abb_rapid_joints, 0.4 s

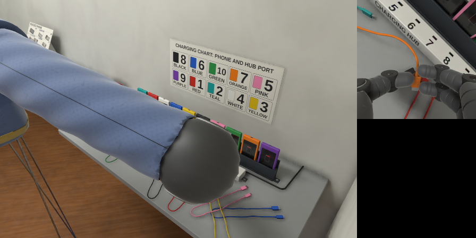R joints 63 72 -105 119 -14 -33 150, 658 -366 908, 57 20 -79, 65 -70 29, 6, tips 0 -16 159, 15 10 160, -15 15 161. Torso joints 912. Base. Camera 38 -950 1661, 58 61 -54, 73 -69 1
MoveAbsJ [62.9,72.1,-105.1,118.9,-13.6,-32.8,149.9], vmax, fine, tool0;
g_MoveTo 5.8;
Set_thumb [0.0,-15.9,158.8];
Set_index [15.2,10.0,160.4];
Set_middle [-15.2,14.8,160.7];
Set_torso [911.8];
Set_base [0.0,0.0,0.0];

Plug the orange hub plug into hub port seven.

MoveAbsJ [49.3,69.3,-104.6,115.9,28.1,-31.7,143.8], vmax, fine, tool0;
g_MoveTo 0.0;
Set_thumb [0.0,-5.1,152.7];
Set_index [15.2,1.1,155.2];
Set_middle [-15.2,4.8,155.5];
Set_base [-0.1,-0.1,0.0];
